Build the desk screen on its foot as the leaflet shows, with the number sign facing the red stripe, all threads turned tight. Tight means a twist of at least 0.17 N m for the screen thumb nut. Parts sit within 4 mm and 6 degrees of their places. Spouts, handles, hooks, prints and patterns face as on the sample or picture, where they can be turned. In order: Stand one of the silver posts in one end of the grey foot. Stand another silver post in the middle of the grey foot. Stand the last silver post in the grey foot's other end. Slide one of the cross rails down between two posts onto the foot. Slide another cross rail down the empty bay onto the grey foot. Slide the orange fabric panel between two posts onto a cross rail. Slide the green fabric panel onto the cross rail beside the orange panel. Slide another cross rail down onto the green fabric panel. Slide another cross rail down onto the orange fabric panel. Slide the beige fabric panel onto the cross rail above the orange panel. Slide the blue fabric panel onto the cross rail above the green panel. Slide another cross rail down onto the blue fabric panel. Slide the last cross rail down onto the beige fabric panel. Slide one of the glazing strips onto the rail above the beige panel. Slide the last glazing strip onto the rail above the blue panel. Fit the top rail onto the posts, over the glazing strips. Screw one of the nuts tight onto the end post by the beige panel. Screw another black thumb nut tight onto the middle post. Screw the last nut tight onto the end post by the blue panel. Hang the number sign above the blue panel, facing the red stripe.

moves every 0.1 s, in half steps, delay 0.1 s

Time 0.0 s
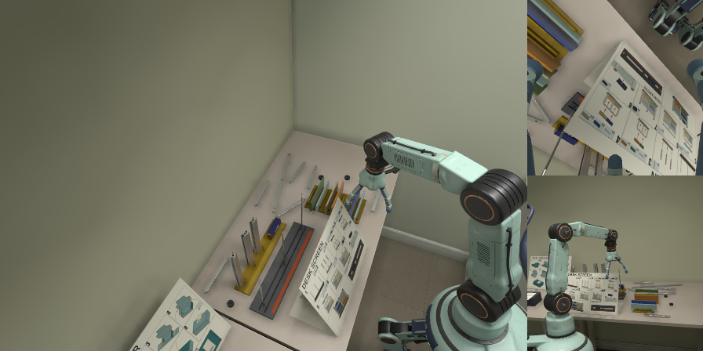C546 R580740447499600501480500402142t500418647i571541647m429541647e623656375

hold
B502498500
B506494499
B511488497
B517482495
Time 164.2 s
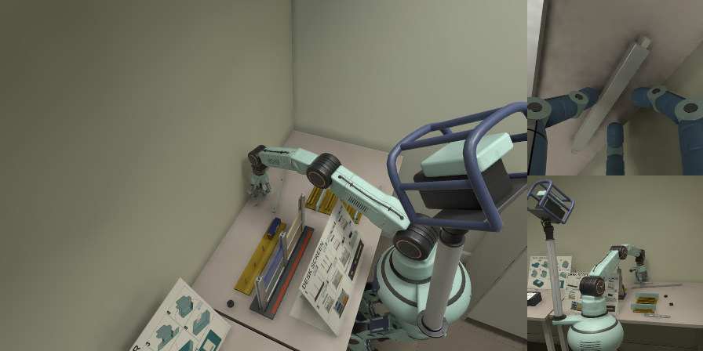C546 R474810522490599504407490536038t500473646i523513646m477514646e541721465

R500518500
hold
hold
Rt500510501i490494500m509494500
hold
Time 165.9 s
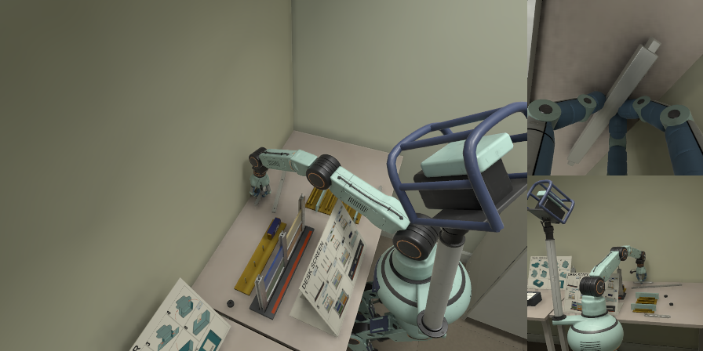C546 R474809522490599504407489536010t500481646i506508643m493508643e542720465

R505440452
R508434427
R510436414500502497500i498487495m503488495
R511440409
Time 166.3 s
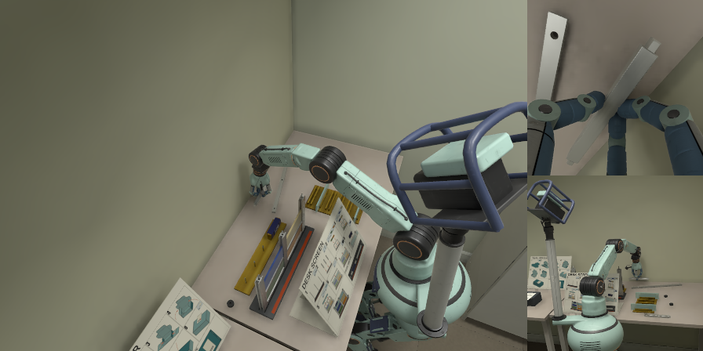C546 R476796508490599504408489536010t500481646i506507643m492507643e544701455

R508442410
R508442410
R511440409497500498500t500518491i499487496m502488496
R511440409
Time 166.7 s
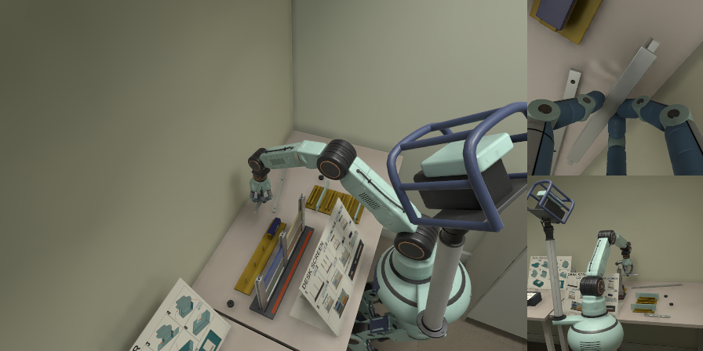C546 R478786490491599504408490537010t500480646i506507643m492507643e547688446

R509442408i500487496m501488496
R509442408500502497500
R508440410i501487496
R510442411497502498500
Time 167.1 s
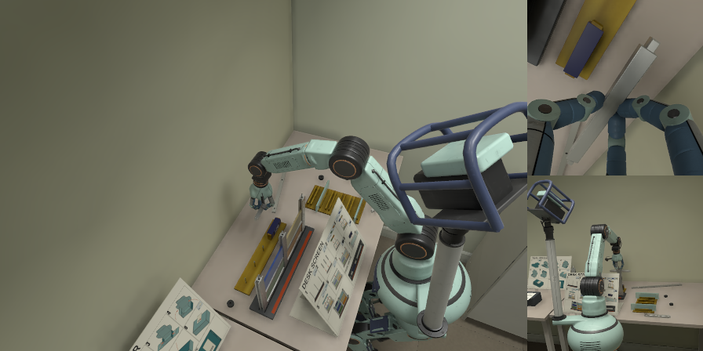C546 R480771468492600503408491538010t500480646i507507643m492507643e556673431

R511442409t500519490i501487497m500487496
R510442407
R510444407500500497500
R510448407498502496500
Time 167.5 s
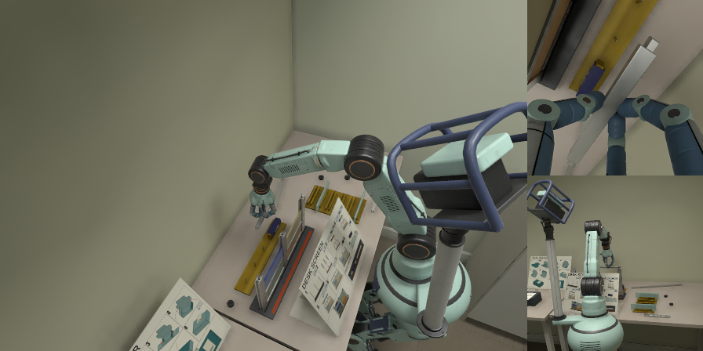C546 R482759448493600503408492538011t500480646i507507643m492507643e564665422

R510450404
R510454404497502498500
R511456402498502496500
R511464399496502495500
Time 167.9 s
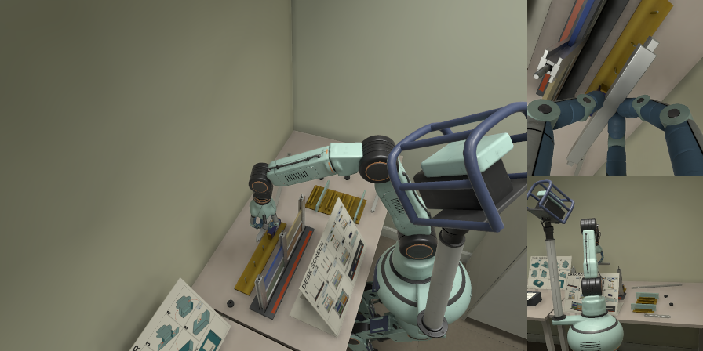C546 R484750429494600501408494540011t500480646i507507643m492507643e569662417

R512472398495502497500
R511486402495504497500
R511504409496504495500
R508522434
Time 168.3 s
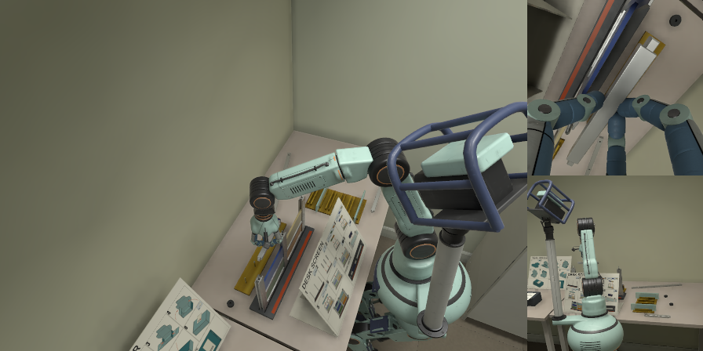C546 R487745405498600499409498542011t500480646i507507643m492507643e572660410

R503534465
R502530487
R500516497498502499500
R500504500
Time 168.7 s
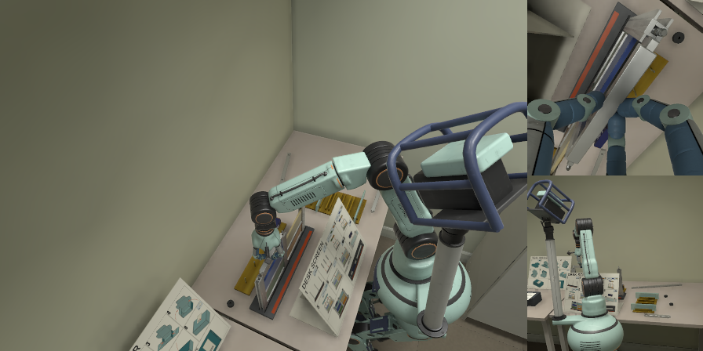C546 R488751400499600499410499543011t500480646i507507643m492507643e570661409

hold
hold
R499502502m499488497
R499506502
R499510502
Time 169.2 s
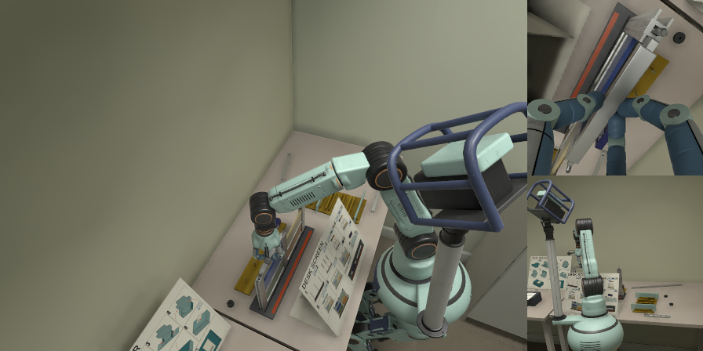C546 R488752400499600498410500543011t500480646i507507643m492507643e570661409

R499512502
R499510502
R500510500
R500512500
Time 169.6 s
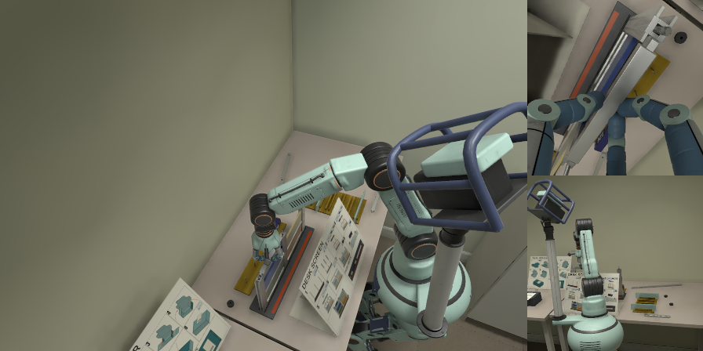C546 R487754400499600498410500543011t500480646i507507643m492507643e569661409

R500510500
hold
R500502500
hold
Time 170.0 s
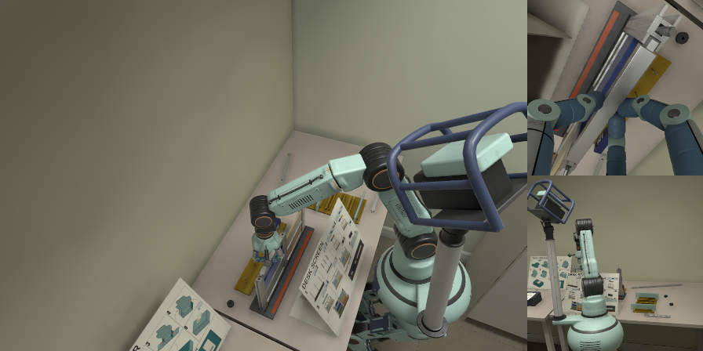C546 R487756400499600498410500543011t500480646i507507643m492507643e568662409

hold
R500516500
R500536500
R500552500
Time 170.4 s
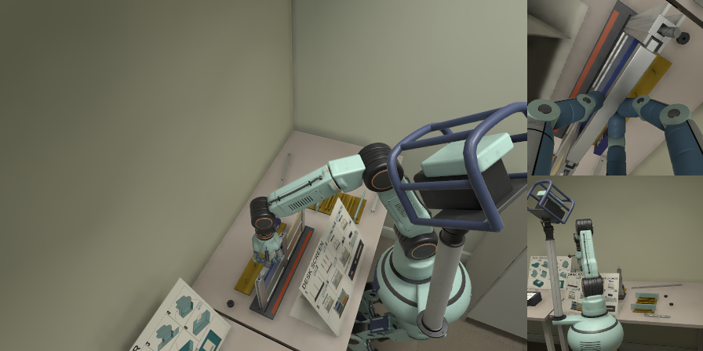C546 R487758400499600498410500543011t500480646i507507643m492507643e568662409

R500558500
R500544500
R500528500
R500512500
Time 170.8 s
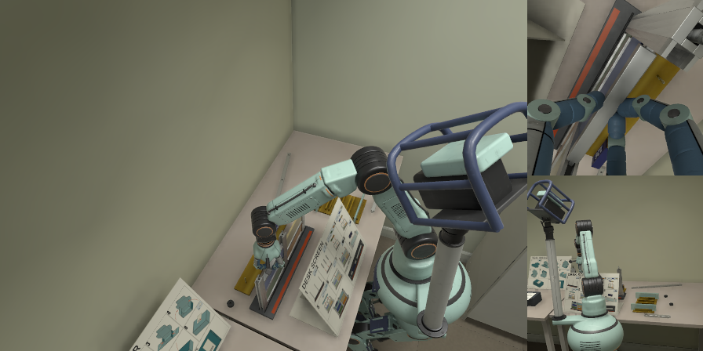C546 R487769400499600498410500543011t500480646i507507643m492507643e563665409

hold
hold
Rt500515493i498494498m502495498
Rt500505498i500497499m500497499
Rt500499500i501500500m499500500
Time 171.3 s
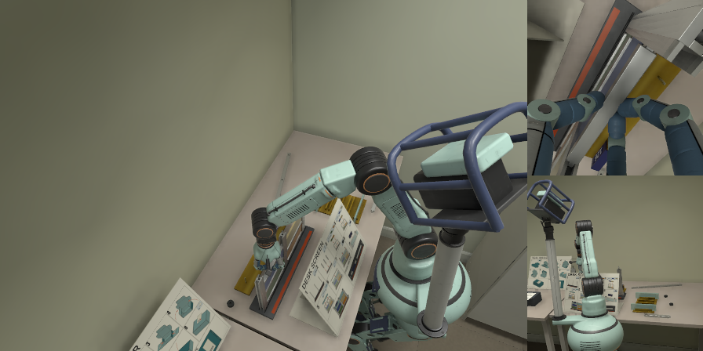C546 R487770400499600498410500543011t500480646i507507643m492507643e563665409

Rt500496500i503501500m497501500
Rt500495499i505502500m495502500
Rt500491500i515506502m486506502
Rt500494500i514506503m487506503
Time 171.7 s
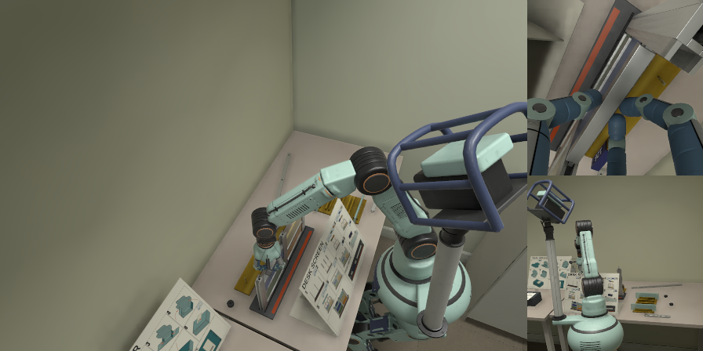C546 R487769400499600498410500543023t500474646i512510644m487509643e563665409

Rt500498501m490504503
Rm495502502
Ri503501501
R500496500
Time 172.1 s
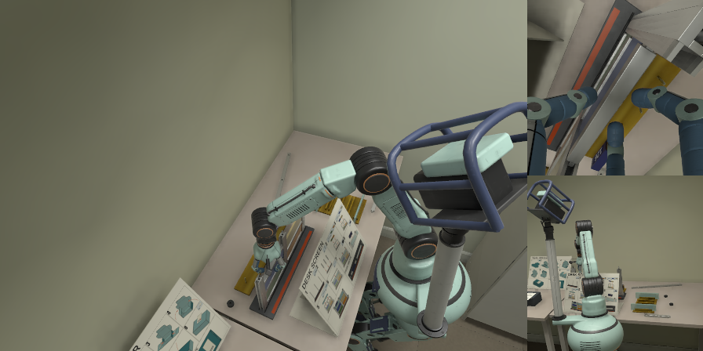C546 R487769400499600498410500543039t500472647i523514646m477514646e563665409

R500480500501500498500m499500500
R502460501
R509434509
R518414520
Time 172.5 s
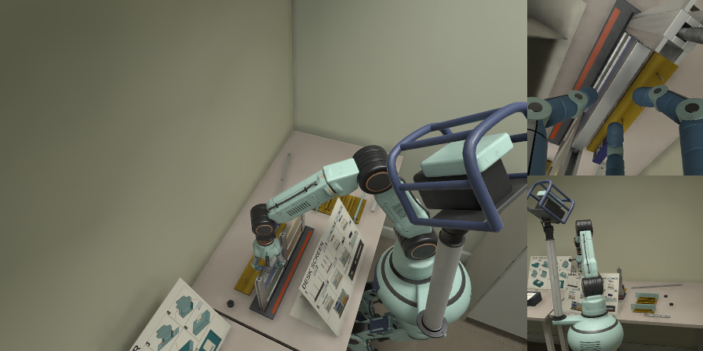C546 R488761401499600499410500543040t500472647i524514647m476514646e567662409

R533412536
R549424552
R563444567
R571464576
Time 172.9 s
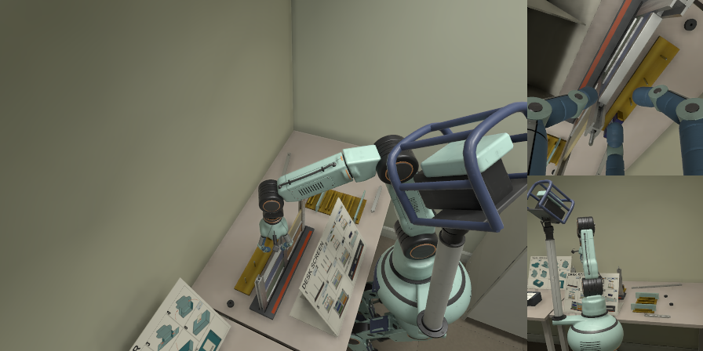C546 R496746410499600499410500543040t500472647i524514647m476514646e577658411

R576480579
R579490581
R577496582
R577498582
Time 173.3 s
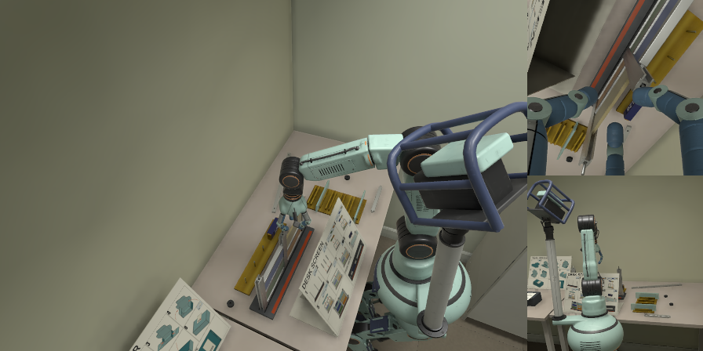C546 R515742429499600498410499543040t500472647i524514647m476514646e596652412

R578498580
R578498580
R578502580
R579504579501500496500
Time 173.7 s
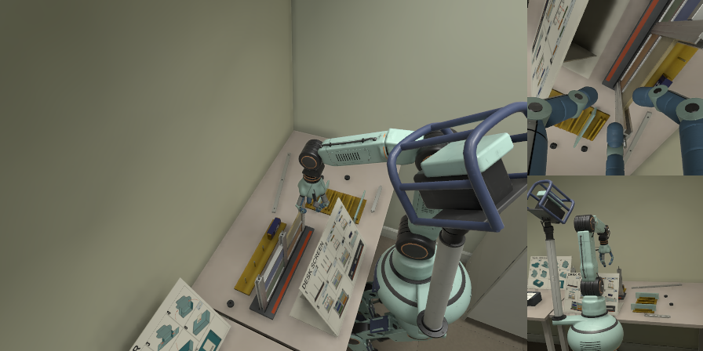C546 R532741446499600499410499543040t500472647i524514647m476514646e605651408

R582508578
R583512577
R584514575
R584516572
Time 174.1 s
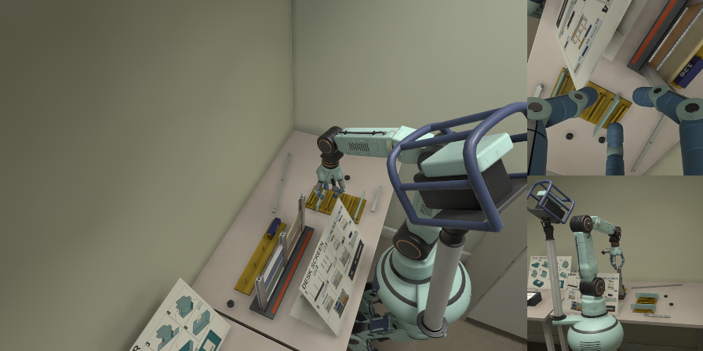C546 R550743462499600498410500543040t500472647i524514647m476514646e605651403

R588520573
R588522570
R587526567
R590530567501502496500
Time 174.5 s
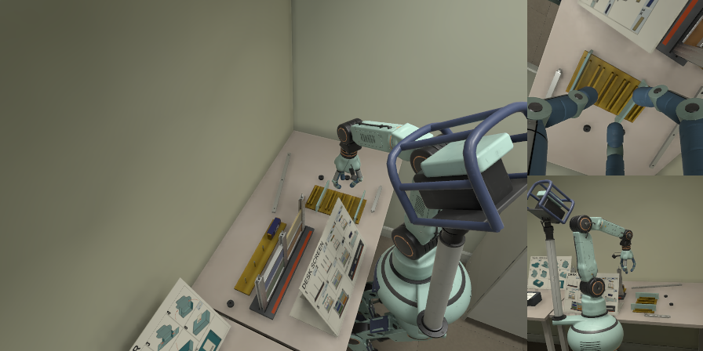C546 R569748477500600499410500543040t500472647i524514647m476514646e600652405

R589530564
R589532564502500497500
R589536561
R587540560
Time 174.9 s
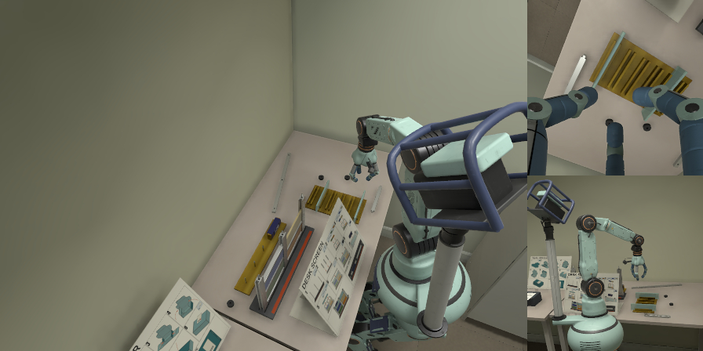C546 R586753489501600499410501544040t500472647i524514647m476514646e597652412

R583550559
R576560555
R565574547
R554584538
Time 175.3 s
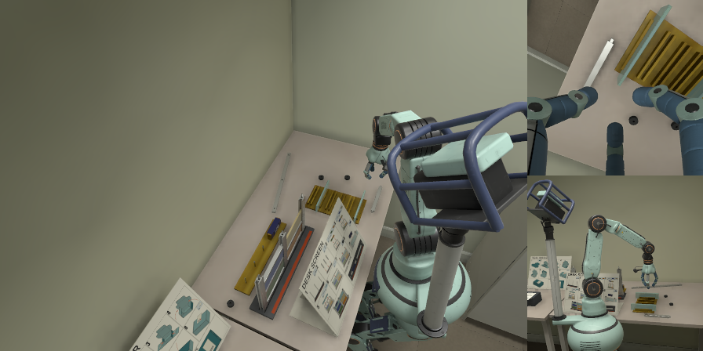C546 R603764501501600499410501544040t500472647i524514647m476514646e596654427

R541594529501500496500
R530600519
R519602511501500498500
R508594506
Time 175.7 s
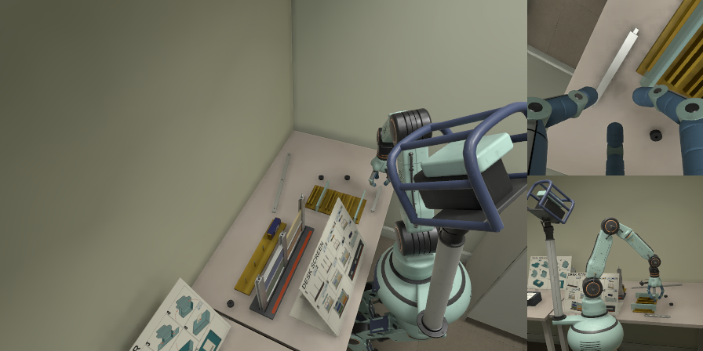C546 R612787506503600499410503544040t500472647i524514647m476514646e598662450

R503576502
R500554500
R498526499
hold
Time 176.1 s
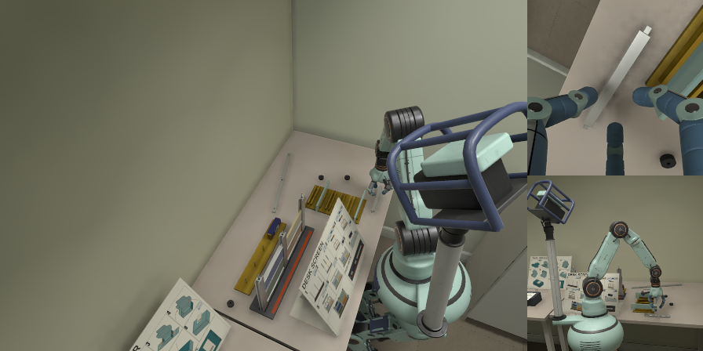C546 R612799507503600499410503544040t500472647i524514647m476514646e598667458

hold
R500500500
R500504500
R502518501
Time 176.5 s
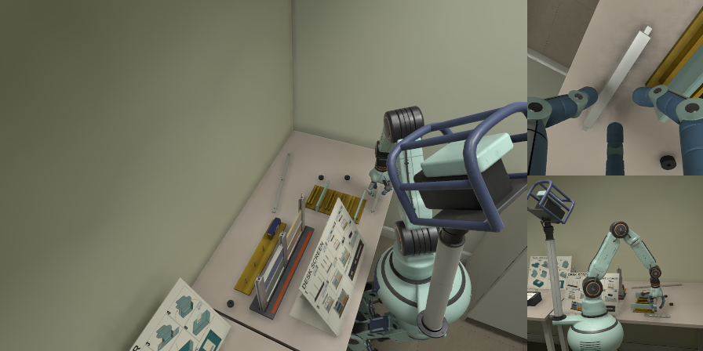C546 R612800507503600499410503544040t500472647i524514647m476514646e598667459

R502532504
R501544506
R500548503
R502542501
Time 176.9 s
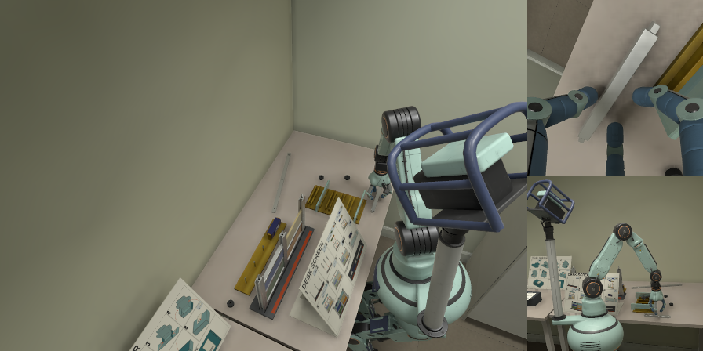C546 R613809508503600499410503544040t500472647i524514647m476514646e599672465

R502532501
R500516500
hold
hold
